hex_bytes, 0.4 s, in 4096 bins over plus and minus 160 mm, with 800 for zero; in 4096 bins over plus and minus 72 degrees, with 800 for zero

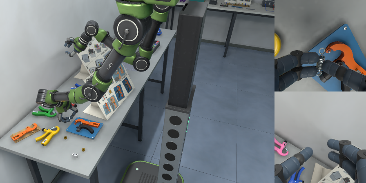R -408 624 1336, -76 45 47, 0 -72 69, 24, tips 0 -21 146, 12 20 147, -12 20 147. L -383 974 1086, 17 98 10, 86 -20 48, 5, tips 0 11 130, 12 -10 130, -12 -11 130. Base. Camera 1035, 1 57 82, 100 -3 0

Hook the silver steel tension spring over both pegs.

8017FF804800800800CFA8008008008008008008008008007778978D27DC802816FFF800800800800800800800800800800800800
